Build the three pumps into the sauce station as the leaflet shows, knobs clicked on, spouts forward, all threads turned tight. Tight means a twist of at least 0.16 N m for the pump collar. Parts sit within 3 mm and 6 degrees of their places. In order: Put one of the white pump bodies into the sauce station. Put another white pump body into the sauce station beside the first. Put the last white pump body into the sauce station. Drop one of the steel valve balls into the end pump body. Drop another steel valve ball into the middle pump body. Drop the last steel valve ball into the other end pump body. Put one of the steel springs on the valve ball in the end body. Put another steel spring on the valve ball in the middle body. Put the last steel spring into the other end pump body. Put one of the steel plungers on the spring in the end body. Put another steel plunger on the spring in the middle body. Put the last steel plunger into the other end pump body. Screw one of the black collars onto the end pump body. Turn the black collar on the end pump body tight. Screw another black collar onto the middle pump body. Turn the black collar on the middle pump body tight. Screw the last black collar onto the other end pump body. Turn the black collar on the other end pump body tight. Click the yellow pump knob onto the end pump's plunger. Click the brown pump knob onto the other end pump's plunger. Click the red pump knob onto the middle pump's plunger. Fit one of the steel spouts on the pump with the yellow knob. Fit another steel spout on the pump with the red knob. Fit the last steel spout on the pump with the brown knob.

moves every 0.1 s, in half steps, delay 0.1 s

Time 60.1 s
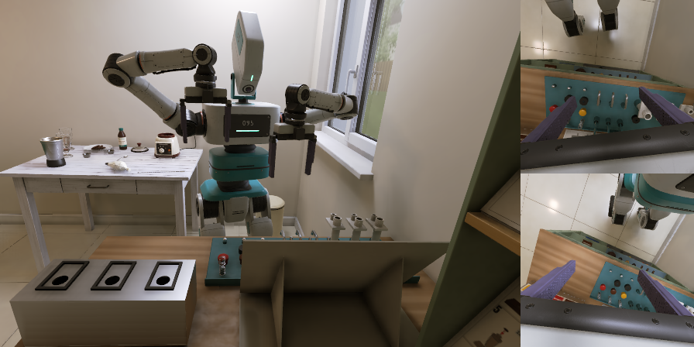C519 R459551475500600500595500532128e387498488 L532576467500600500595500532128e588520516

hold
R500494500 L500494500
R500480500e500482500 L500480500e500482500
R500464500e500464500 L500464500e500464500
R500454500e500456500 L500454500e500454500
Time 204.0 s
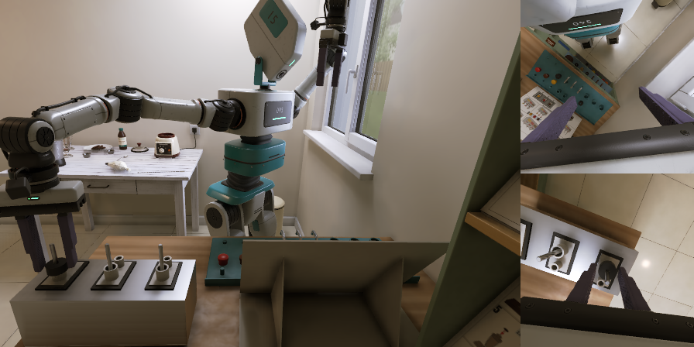C519 R401595367500600500404500472045e409520441 L565501506500600500560500580128e585468569

R500500500500400500500
R498500500500392500500
R498500500500390500500
R500500498500390500500
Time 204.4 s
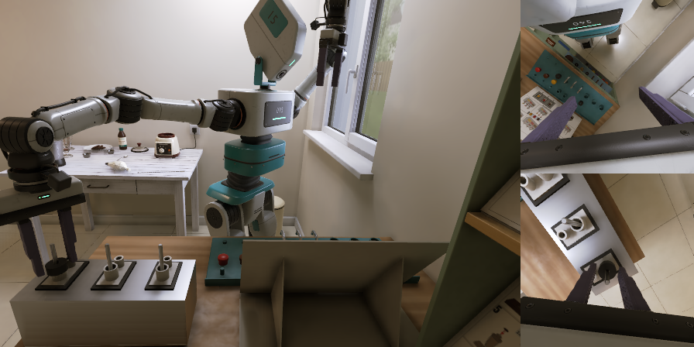C519 R400595367500600500447500415045e409521441 L565501506500600500560500580128e585468569

R500500498500390500500
R500500500500390500500
R500500500500390500500
R500500500502392500500
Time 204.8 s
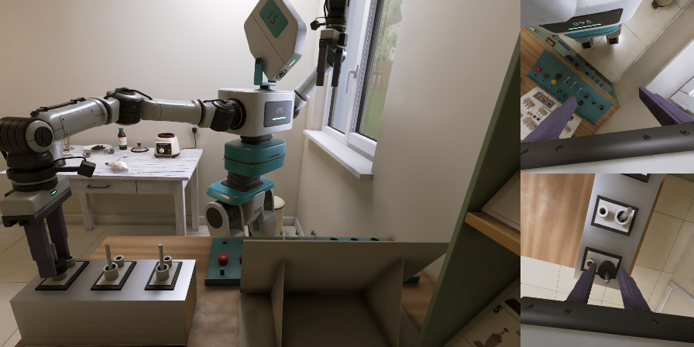C519 R401595366500600500527500404045e409522441 L565501505500600500560500580128e585468569

R500500498502392500500
R502500499500390500500
R502500500500390500500
R500500502500390500500
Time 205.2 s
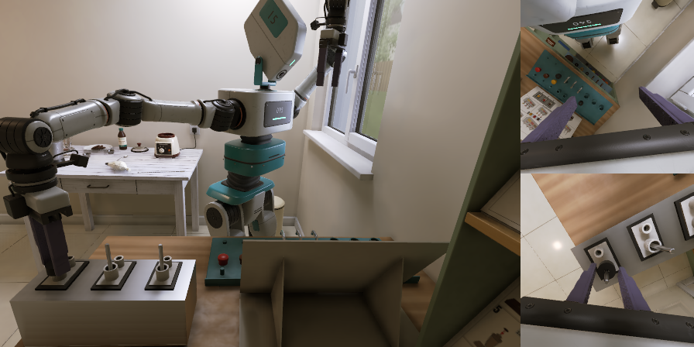C519 R401595366500600500589500454045e410523440 L565501505500600500560500580128e585468569

R500500500500390500500
R500500500500390500500
R500500500500392500500
R500500500500392500500
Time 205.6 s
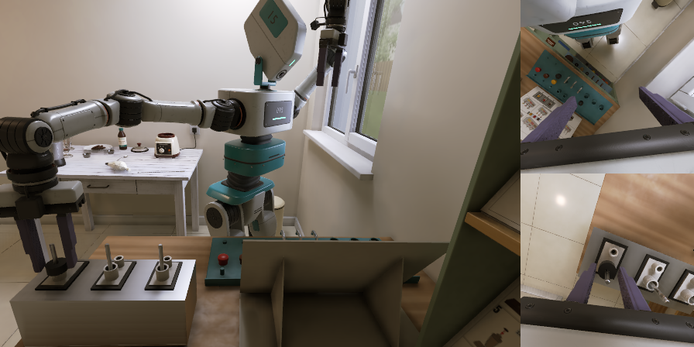C519 R401595366500600501594500535045e409523440 L565501505500600500560500580128e585468569

R502500500500390500500
R502500500498390500500
R500498502498390500500
R500498502500390500500
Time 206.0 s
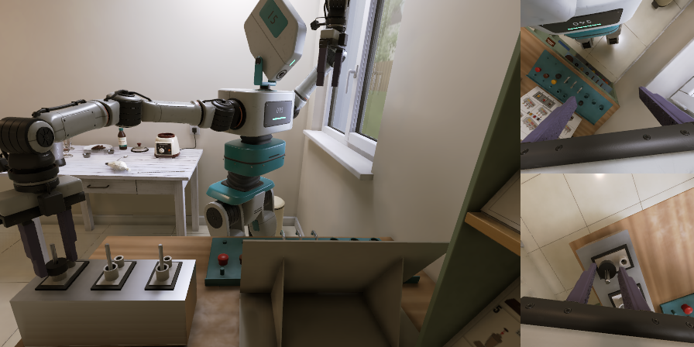C519 R401595366500600500538500592045e409523441 L565501505500600500560500580128e585468569

R500500500500390500500e498512500
R500502500500392500500
R500500500500392500500
R500500502500390502500
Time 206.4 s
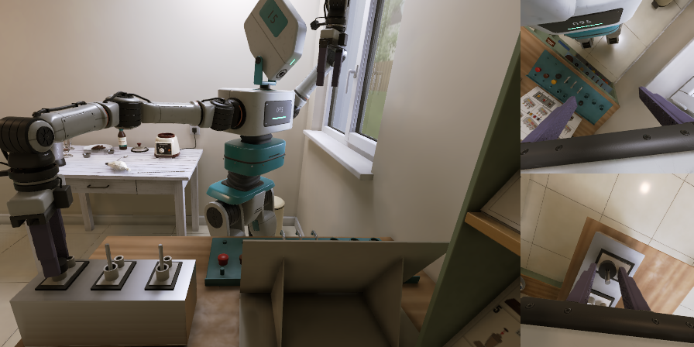C519 R401595367500600500458500591045e408525441 L565501505500600500560500580128e585468569

R500500500500414500500
R498500500500460500500
R500500500500490500500
hold
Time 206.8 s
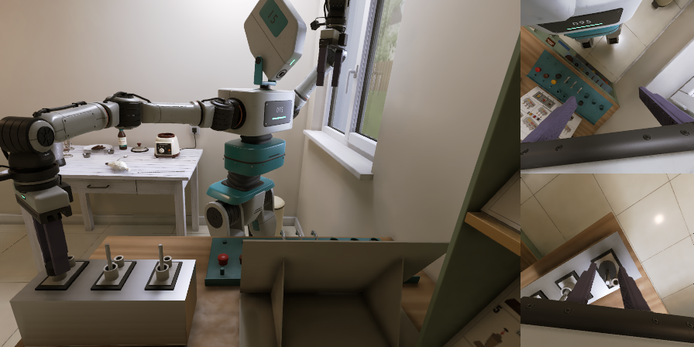C519 R401595367500600500420500560045e408525441 L565501505500600500560500580128e585468569

R500500500500500500460
R500500500500502500460
R500500500500502500460
hold
R500500500500500500460
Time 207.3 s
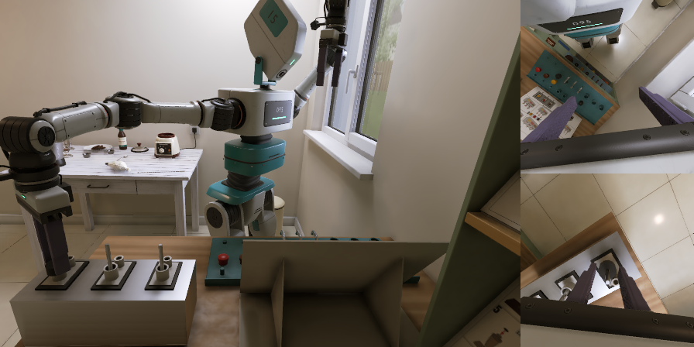C519 R401595367500600500420500560043e408525441 L565501505500600500560500580128e585468569

R500500500500500500490
R500500500500524500490
R500500500500568500490
R502500499498598500500
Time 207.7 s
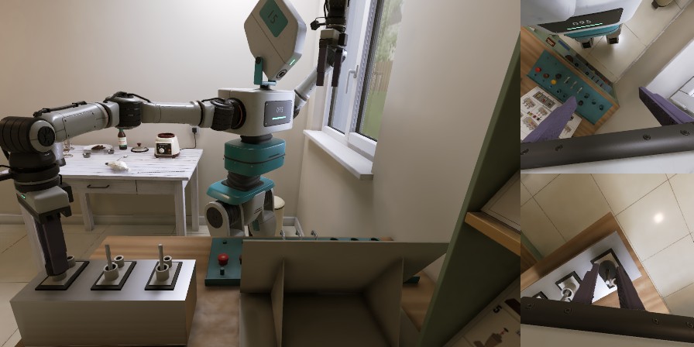C519 R401595367499600500425500566035e408525441 L565501505500600500560500580128e585468569

R502500499500608500500
R500500498500610500500
R500500498500610500500
R500500500500610500500
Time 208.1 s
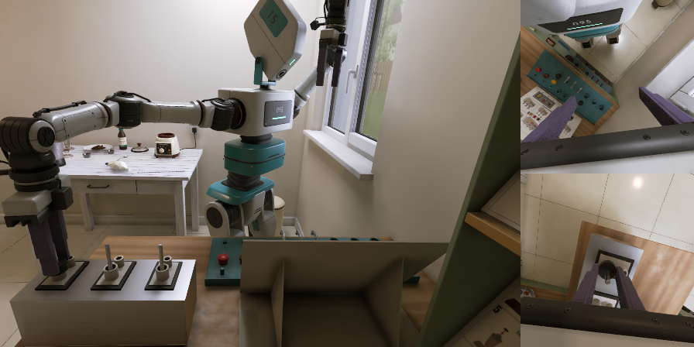C519 R401595366500600500493500600035e409524441 L565501505500600500560500580128e585468569

R500500500500610500500
R500500500500610500500
R500500498500610500500
R500500500500610500500
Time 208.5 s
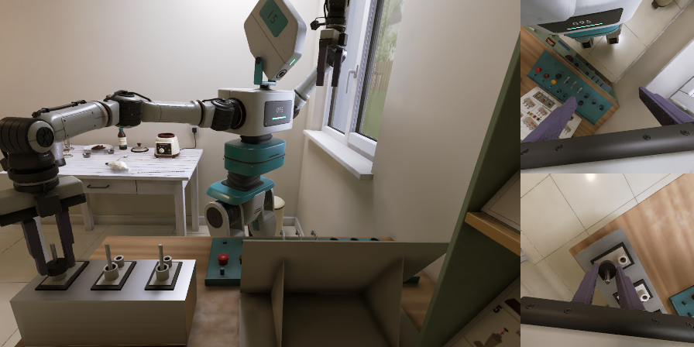C519 R401595366500600500568500573035e409523441 L565501505500600500560500580128e585468569

R500500500500610500500
R500500500500610500500
R500500500500610500500
R500500500500608500500
